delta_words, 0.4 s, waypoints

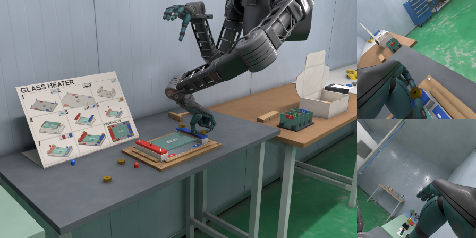R -9 97 1416, -32 70 -64, -30 -71 -63, 96, tips 15 -12 123, 21 106 124, 4 106 125, -13 107 122. L 93 495 1311, 1 100 -1, -88 0 -47, 14, tips 18 -27 107, 18 -67 108, 6 -44 64, -10 -42 57. Base. Camera 546, 0 31 95, 100 0 0

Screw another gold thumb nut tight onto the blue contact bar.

R right 0 L left 3 down 1 near 2 ccw 54 open 1t499500500m500500509r500502508 B500500500
